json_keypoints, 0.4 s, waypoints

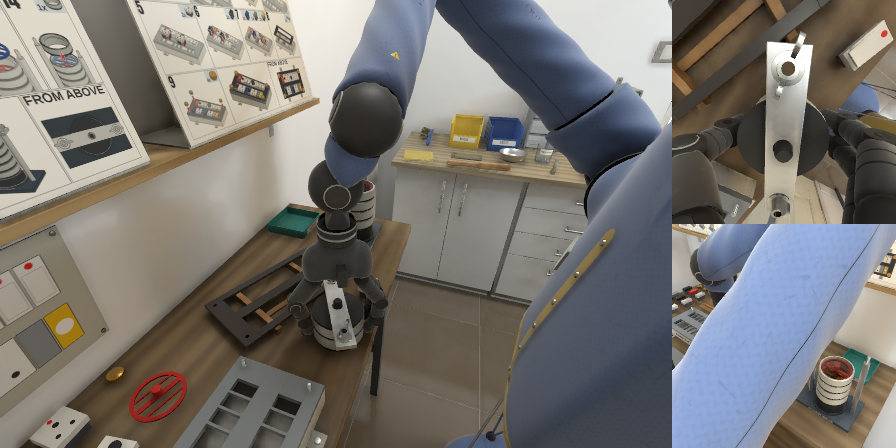R 456 161 833, 0 -1 -100, -74 -68 1, 85, tips 0 -56 176, 15 51 178, -15 52 178. Base. Camera 228 508 1279, 48 -72 -51, -83 -55 -1
{"arm": {"points": [455.8, 162.3, 953.4, 494.3, 196.2, 832.9, 417.1, 125.0, 834.0], "thumb": [0.0, -55.9, 176.4], "index": [15.2, 51.3, 178.2], "middle": [-15.2, 51.9, 178.0]}, "base": [0.0, 0.0, 0.000]}

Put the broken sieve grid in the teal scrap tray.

{"arm": {"points": [455.9, 162.4, 1023.0, 491.1, 193.5, 902.7, 420.8, 128.7, 903.4], "thumb": [0.0, -57.0, 176.5], "index": [15.2, 39.0, 178.3], "middle": [-15.2, 39.6, 178.0]}}
